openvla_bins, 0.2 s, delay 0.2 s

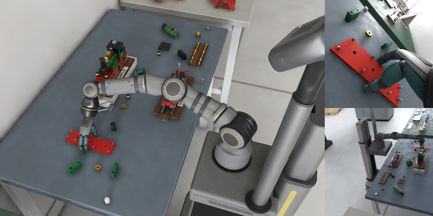R -287 131 1306, 1 68 74, -36 69 -63, 69, tips 12 -2 105, 20 80 106, 6 79 105. Base. Camera 1061, -1 -68 -74

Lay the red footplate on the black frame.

128 128 127 128 128 128 145 129 140 129 128 122 129 128 122 128 128 128 128
